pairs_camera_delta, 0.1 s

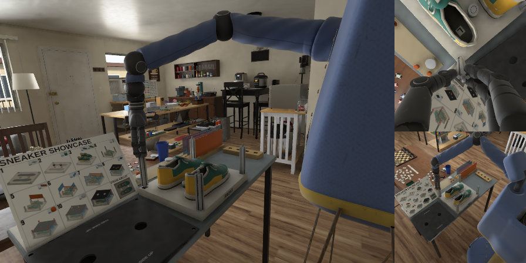R -238 84 903, 5 98 21, 15 20 -97, 14, tips 0 -18 176, 15 18 178, -15 19 178. Base. Camera 476, -4 -97 -23

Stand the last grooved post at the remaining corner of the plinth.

position x=+0 y=+3 z=+1 rotation rx=-0.6 ry=+0.0 rz=-0.1 grip=-14 thumb thumb_x=+0 thumb_y=+12 thumb_z=-5 index index_x=+0 index_y=-9 index_z=-4 middle middle_x=+0 middle_y=-10 middle_z=-3 | base forward=+0 left=+0 turn_left=+0.0
